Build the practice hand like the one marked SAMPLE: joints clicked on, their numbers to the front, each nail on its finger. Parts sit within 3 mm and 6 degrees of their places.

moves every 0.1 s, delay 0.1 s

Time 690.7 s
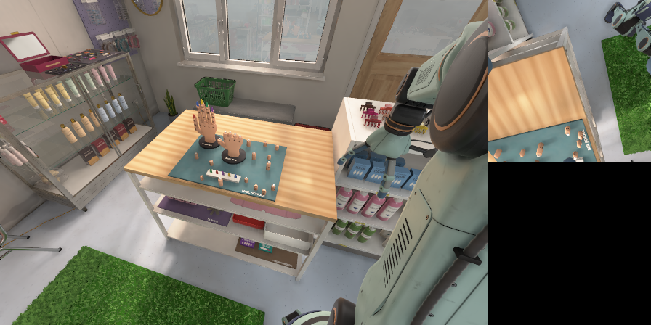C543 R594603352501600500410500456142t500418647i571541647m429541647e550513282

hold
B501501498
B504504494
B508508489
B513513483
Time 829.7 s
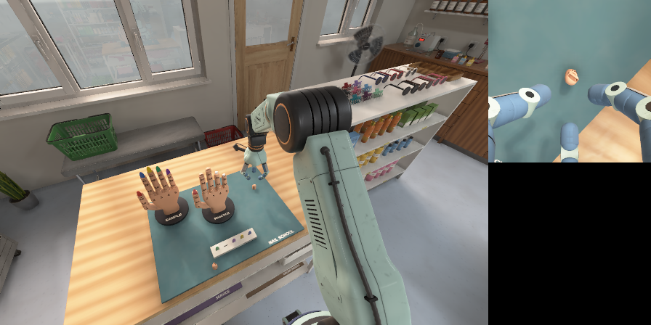C543 R512657397500600500587500549039t500472646i524514646m476514646e527546327

R501515500500500500500
R500506500
hold
hold
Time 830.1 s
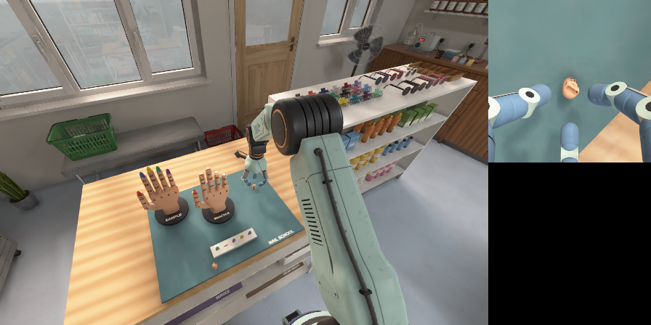C543 R513662397500600500587500549039t500472646i524514646m476514646e527548328

hold
R500508500500504500500t500504500i497498500m504498500
R500516500500507500500
R499520500500506500500t500504500i497498500
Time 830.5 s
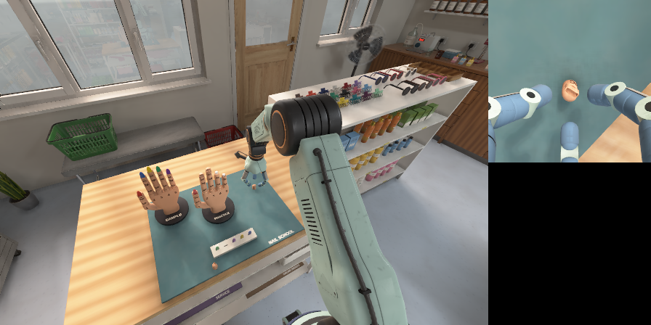C543 R513666397500600500590500544034t500475646i522513646m479512646e527550330

R499518500t500504500i496498500m504498500
R500513500500501500500t500504500m504498500
R501508500t500504500i496498500m504498500
Rt500504500i496498500m504498500
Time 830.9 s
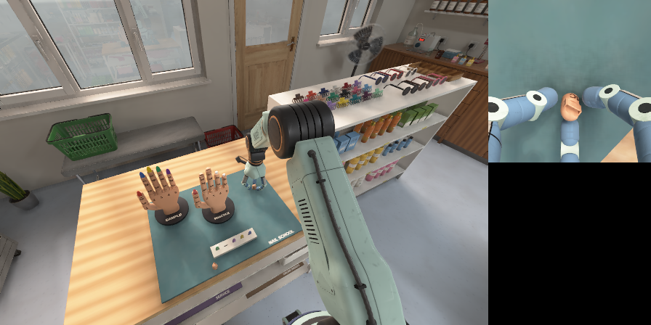C543 R513672397500600499591500541025t500480646i518511646m483510646e526553332

R500501500t500504500m504498500
Rt500504500i496498500m504498500
Rt500504500i496498500m504497500
Rt500504500i496498500m504497500
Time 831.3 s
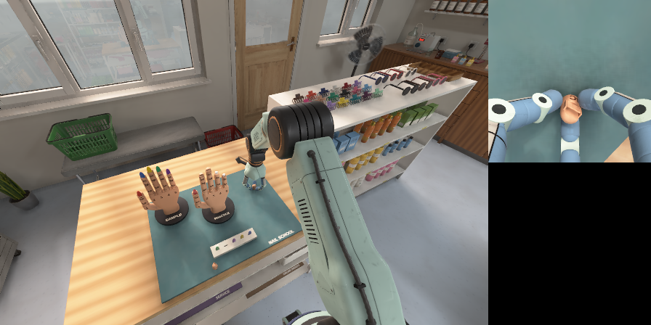C543 R513672397500600500591500541016t500484646i514509647m487508647e526553332

Rt500501499i498499499m502498499
R500499500t500506497i492495495m509495495
R500491500t500511494i486492491m514492490
R499480499500499500500t500512494i485491491m516491490
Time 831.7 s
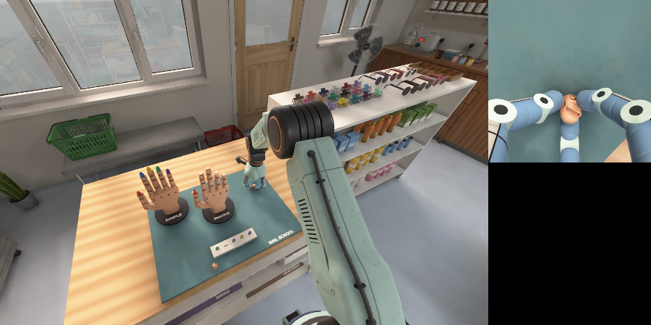C543 R513670397500600500591500541013t500485646i513508646m488507646e526552331

R498470496500492500500m515492491
R497465492500483500500
R496466490500472500500i486492492
R495470489500464500500m514492492
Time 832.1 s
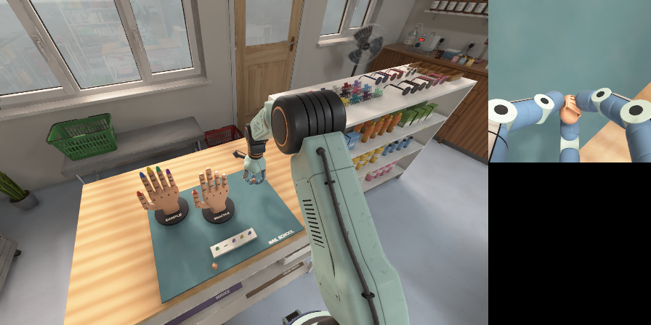C543 R511656394500600500578500562012t500486646i513507645m489507646e527543325

R495473488500459500500
R494476489500459500500
R493478489500459499500
R492479488500458499500
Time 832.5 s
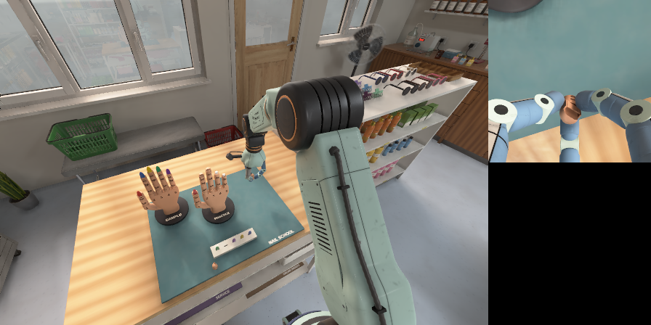C543 R509645389501600501528499596012t500486646i513507645m488507646e527536318

R491479488499459500500
R490479488499459500500
R489479488499459500500
R489479488500458500500
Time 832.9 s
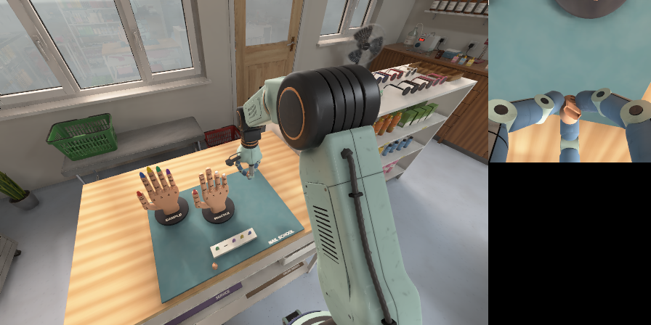C543 R504636384501600500466500594012t500486646i513507645m488507646e526531311

R488480488500458500500
R487481488500458500500
R487481489499459500500
R486481489499459500500
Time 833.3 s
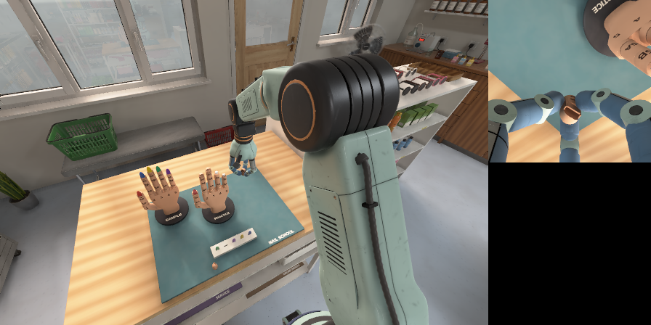C543 R499628379501600500418500557012t500486646i513507645m488507646e526526305

R485481490500458500500
R484481490500459500500
R483482491499459500500
R481482491499459500500
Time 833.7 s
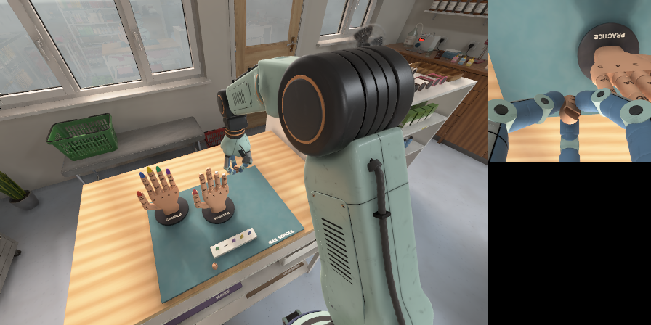C543 R492619374501600500400501497012t500486646i513507645m488507646e525524301

R478481492500463500500
R475479491500467500500
R474481493500478500500
R476485495500489500500
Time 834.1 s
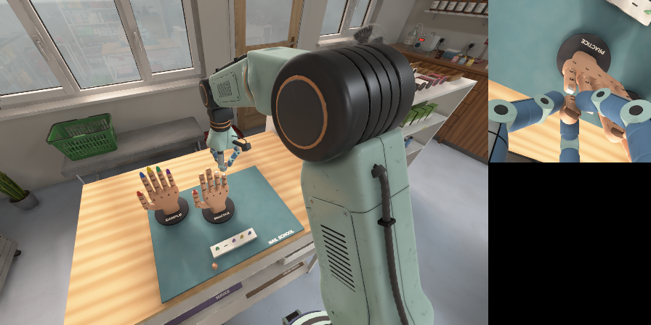C543 R482611371501600500412501453012t500486646i513507645m488507646e522523298

R483494498
R491501499499499500500
R496502500
hold
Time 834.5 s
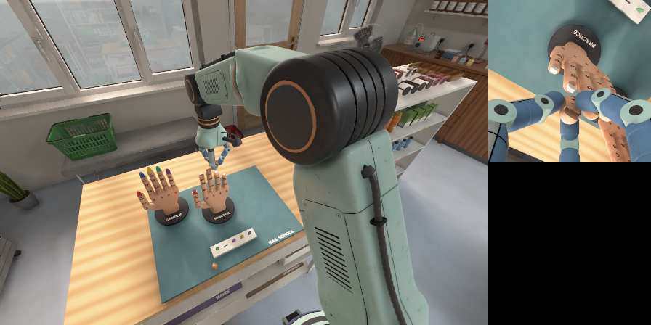C543 R477610370502600499414501449012t500486646i513507645m488507646e520524299

R500500500
hold
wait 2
R500505500502500499500
R500511500502499498500
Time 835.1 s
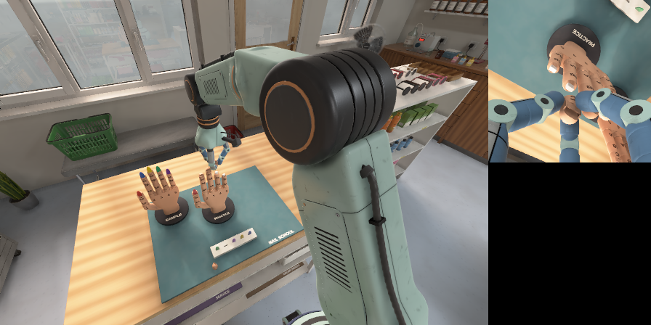C543 R477610370501600500414501450012t500486646i513507645m488507646e520524299

R499513499502499498500
R499513499501500498500
R500511499
R500510500
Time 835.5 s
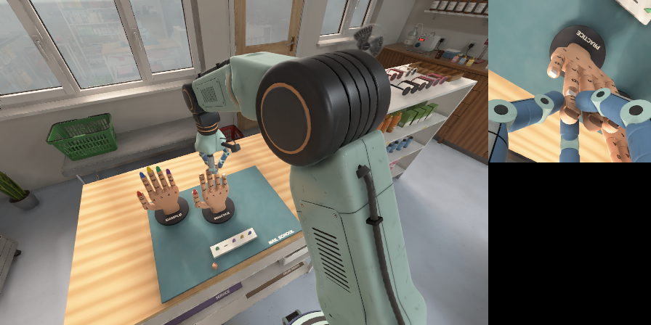C543 R476615370505600502414505449012t500486646i513507645m488507646e519525300

R500509500
R500508500t500512494i487491493
hold
R500503500
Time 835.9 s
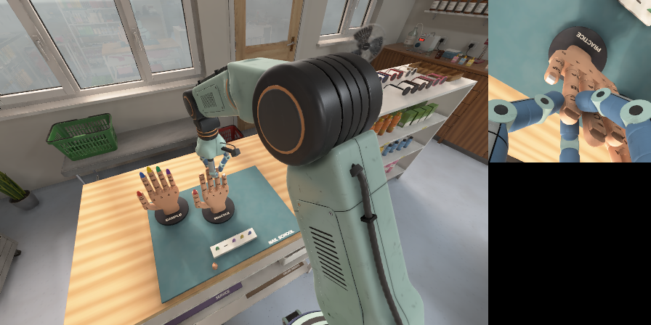C543 R476618370505600502414505449012t500486646i513507645m489507646e518526300

hold
hold
R500505500t500515492i483490490m517490489
R500507500t500524485i472484479m528483478
R500510500t500529480i467481471m533480471
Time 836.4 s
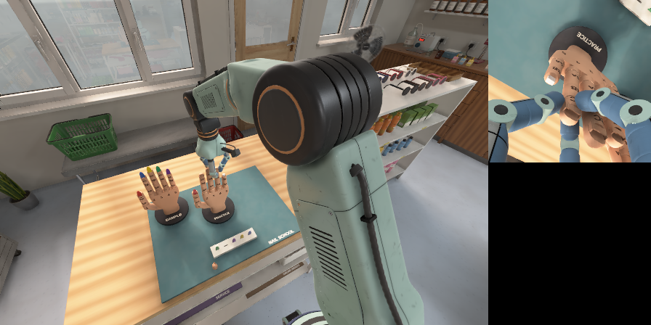C543 R476619370504600502414505449011t500487645i512507645m489507645e518526301

R500512500i467481471m533480471
R500513500t500528481i466481471m534481470
R500513500
hold
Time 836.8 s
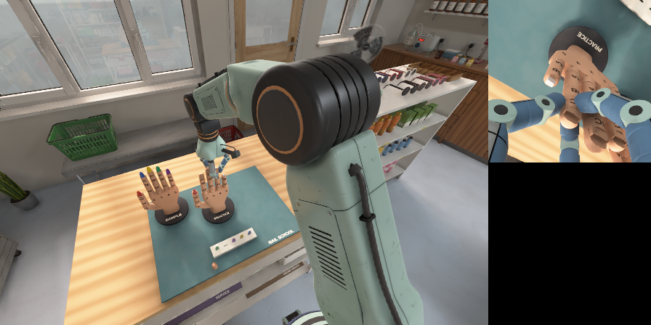C543 R476620370504600503414505449010t500487644i512507644m489506644e518526301

hold
R499507500
R499502500
R500499500
R500497500
hold
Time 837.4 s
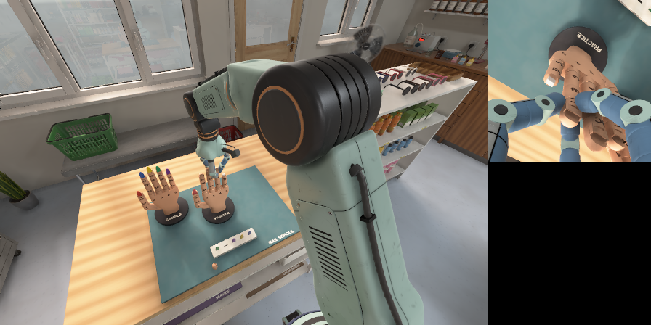C543 R477619370505600502414505449010t500487645i512507645m489507645e518526300

hold
R499499500t500521487i472484479m527483479
R499498500t500508496i490494494m510494494
R500490500t500499500i501500500m499501500
R500479499t500497500i502502500m498502500
R500466496t500496500i503503500m496502500
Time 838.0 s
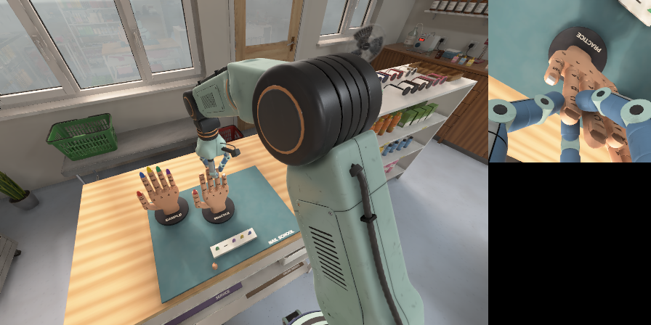C543 R477617370505600502414505449015t500485645i515508646m488508646e519525299

R500462490t500489500i509506500m489505500
R500471484t500490501i508505501m490505501
R500486477t500493501i506503501
R500503469500501500500t500497501
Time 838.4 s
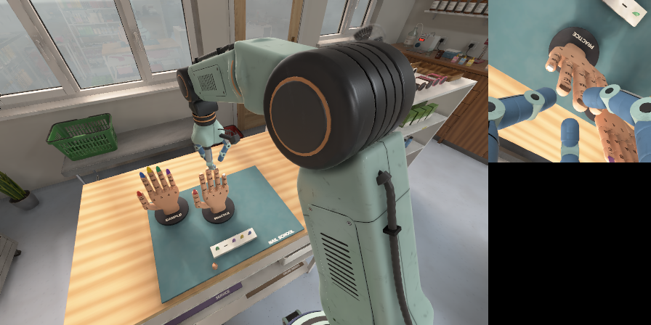C543 R476603365504600502414505449034t500475646i521513646m479513646e522520292

R500516463500502501500m498501501
R500528461499503501500i501501500
R500535462499503501500
R500539463499503501500
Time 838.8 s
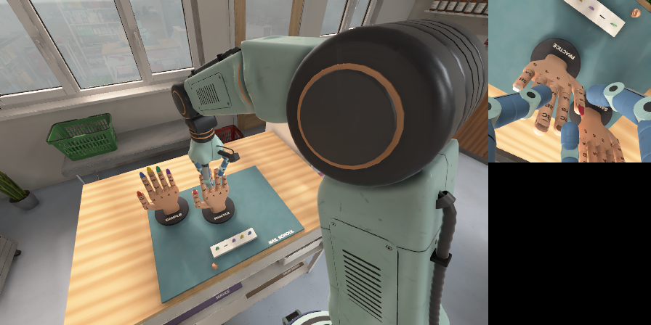C543 R476612349503600502412504452038t500473646i523513646m477514647e525516285

R500541464499503501500
R500542465499503501500
R500543465499503501500
R501543467499503502500
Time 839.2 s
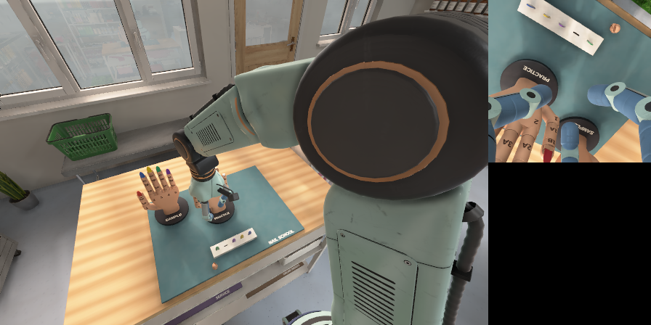C543 R476630333502600501410502456038t500473646i523514646m477514647e524516283

R501544467499503502500
R500544468
R500543471
R500539475
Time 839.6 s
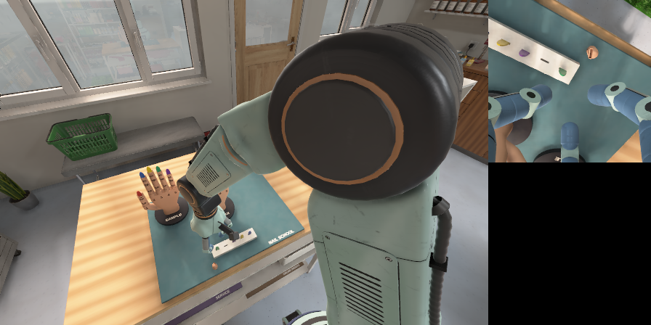C543 R476649319500600501409501459038t500473646i523514646m477514647e517519286

R500532480
R500523487499501500500
R500514494
R500506499
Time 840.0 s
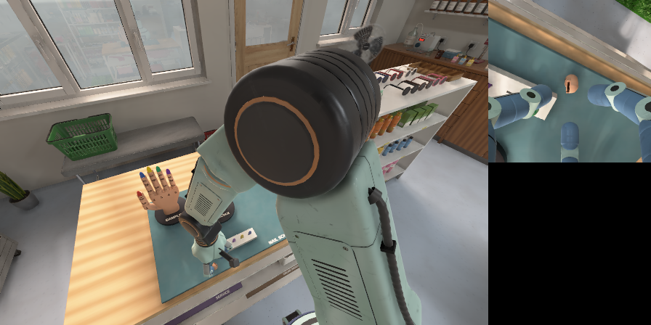C543 R476661312500600500409500459038t500473646i523514646m477514647e511523289

R500502500
hold
hold
R501508500500501500500t500505500i496498500m505497500
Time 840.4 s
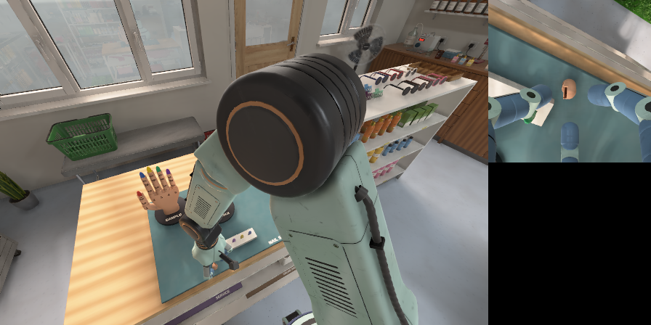C543 R476662312500600500409500459038t500473646i523514646m477514647e510523289

R501516500500503500500
R501519500t500505500i496498500m505497500
R500518500t500505500i496497500m505497500
R500513500t500505500i496497500m505497500
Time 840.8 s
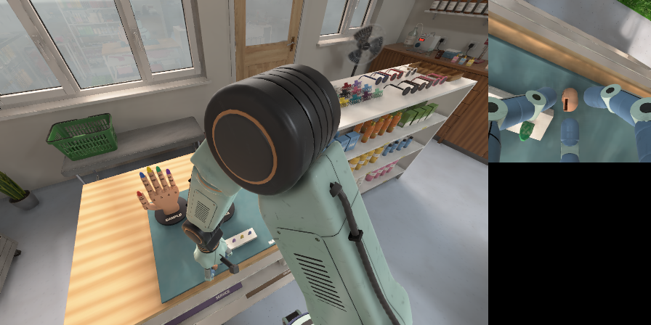C543 R476670312500600500408500462027t500479646i519511646m482511647e505528293

R500508500t500505500i496497500m505497500
R500504500t500505500i496498500m505497500
R500501500501501500500t500505500i496498500m505497499
Rt500505500i496498500m505497499
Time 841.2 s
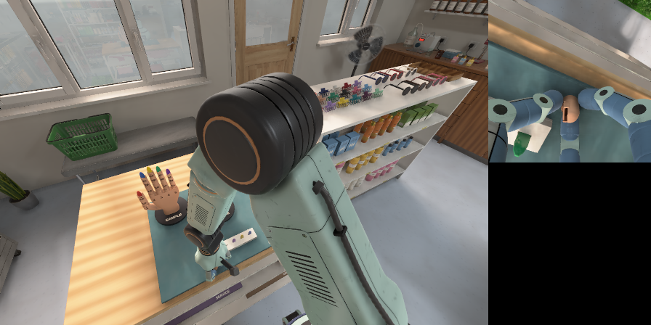C543 R476672312500600500407500462015t500485647i515509647m488508647e504529294

R500500500500500500500t500501500i499500500m501499499
R500500500t500505497i494496496m507495496
Rt500509495i488493493m513492492
R500498500t500513493i484490490m517490489
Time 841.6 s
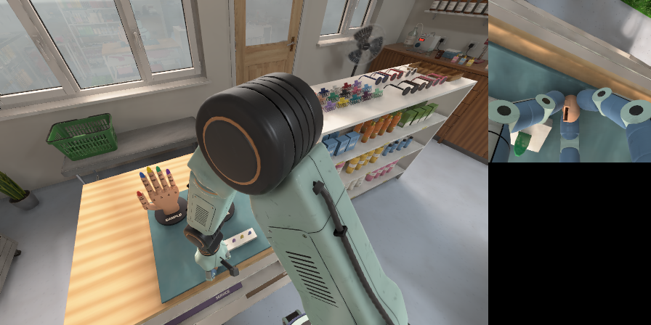C543 R476672312500600500407500462012t500487646i513508646m489507646e504529294

R500490500t500508496i490494495m512493494
R501481500m511494494
R502469502500503500500i490495495
R503460505500509500500
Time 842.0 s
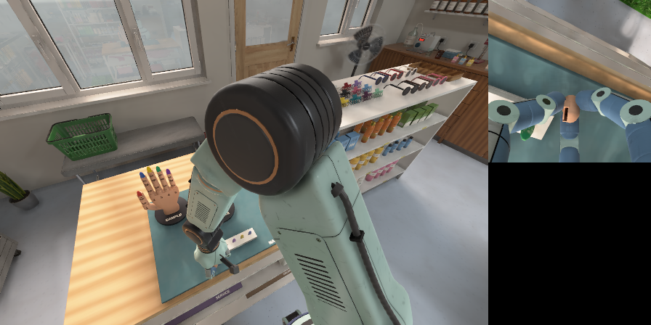C543 R476664312500600500407500464012t500487646i513507646m489506646e510524290

R505455510500518500500t500509496i489494494m512493493
R507453515500528500500t500510495i487493493m514492492
R509455520500535500500t500511494i486492492m515492491
R510457524500538500500t500512493i485492491m516491490
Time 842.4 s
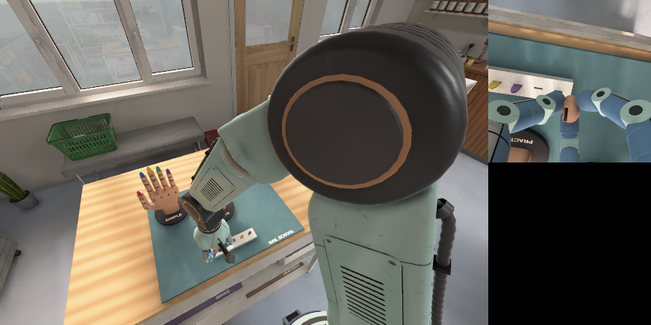C543 R479644318500600501400500501011t500487646i513507646m489506646e523516281

R511459529499540500500t500512494
R511463533500540500500
R510466537500540500500
R508469539500539500500
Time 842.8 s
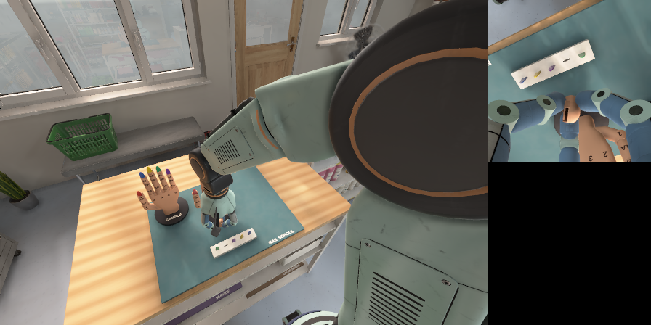C543 R484627332499600501419499558011t500487646i513507646m489506646e530513278

R506473541500539500500
R504475544500539500500
R502477546500539500500
R499482546500536500500
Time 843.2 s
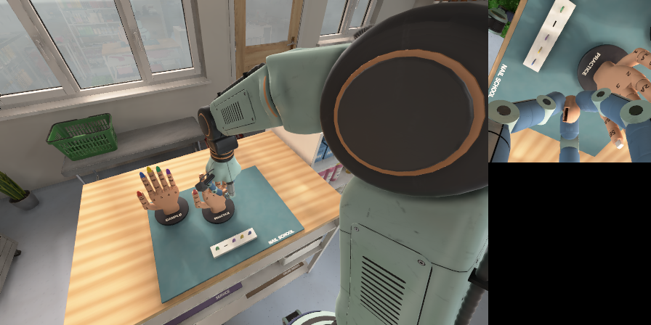C543 R486615351499600500465499594011t500487646i513507646m489506646e529515284

R496487546501529500500
R493492544501520500500
R493500535501511500500
R493508525
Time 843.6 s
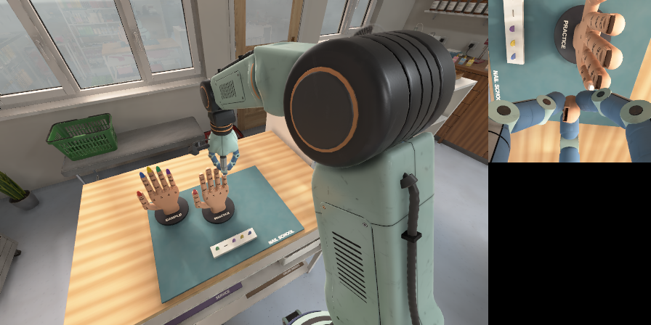C543 R484612369500600501497499600011t500487646i513507646m489506646e524521296

R495510514
R498510505t500508496i490494495m512495494
R500506501
hold
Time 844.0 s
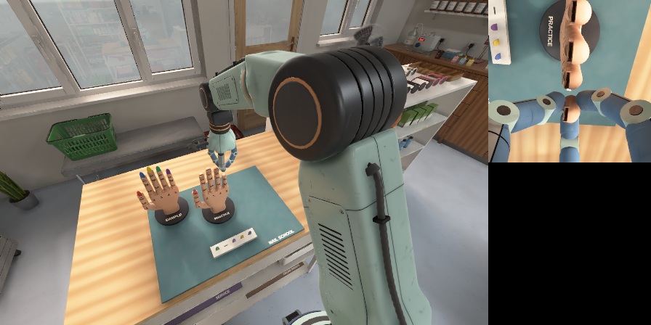C543 R483616373500600501497498600011t500487646i513507646m489507646e522524300

hold
R500505499502500501500
R500511499503500502500
R500513499503499502500
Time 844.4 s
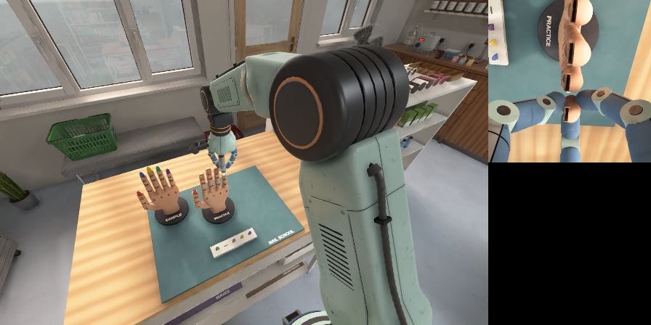C543 R483618373498600504497496600012t500487646i513507646m489507646e523523299

R501512499
R500511500
R500510500
R500509500
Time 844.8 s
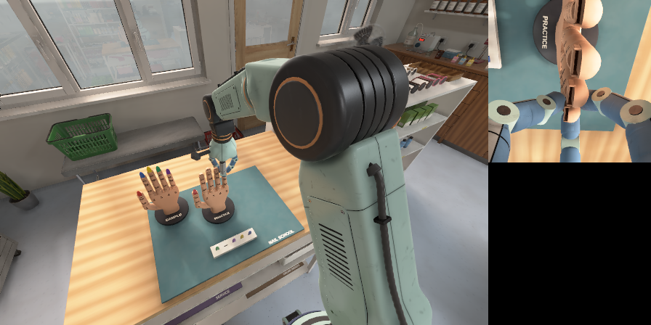C543 R483623373497600505496494600011t500488646i514508646m489507646e522524300

R500509499i487494493m512493493
R500509500500500500500t500508496i485493492m513491492
Rt500509496i483491491m514490491
Rt500509496i486493493m513493493
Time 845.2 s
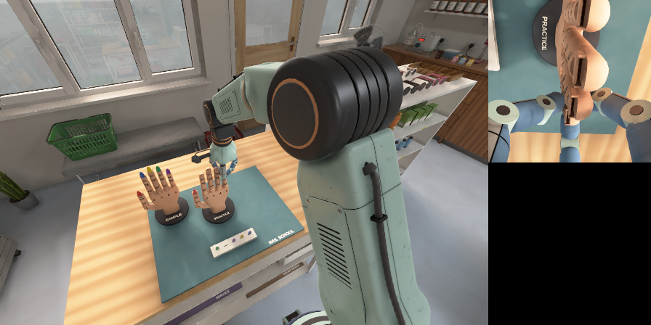C543 R483625373497600506496494600011t500487646i513507646m489506646e522524300

Rt500511495i485493492m515493492
Rt500515492i481490488m520490488
R500504500t500524485i470484477m530484477
R500507501t500529480i465481469m535481469
R500509501i465480469
